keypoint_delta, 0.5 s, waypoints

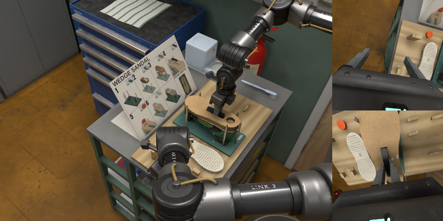R 206 928 834, -7 100 4, 62 1 78, 15. L -36 929 559, -31 92 24, 62 0 78, 98. Base. Camera 1096, 0 74 67, 100 0 0

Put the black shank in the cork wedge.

R500509501508501511490501488 L500500500 B500500500
